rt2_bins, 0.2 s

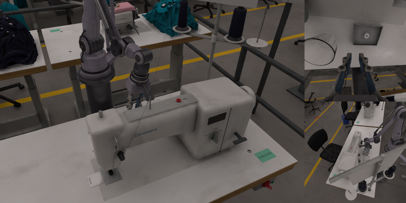R 242 -135 103, -19 -3 -98, -65 -74 14, 22. Camera 573 -825 741, -27 74 -62, 94 35 1

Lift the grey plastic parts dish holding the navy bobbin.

0 135 118 111 146 118 119 202
